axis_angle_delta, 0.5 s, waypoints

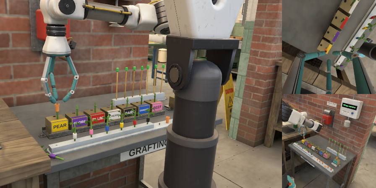R 428 209 135, 0 0 -100, -99 -12 0, 28, tips 0 -21 200, 18 11 199, -17 10 199. Camera -446 414 401, 83 -49 -27, -50 -86 5

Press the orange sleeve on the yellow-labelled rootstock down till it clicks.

position: 1.7 0.1 -1.5; rotation: -0.71 -0.70 -0.10 0.1; thumb: 0.0 0.0 0.0; index: 0.0 0.0 0.0; middle: 0.0 0.0 0.0
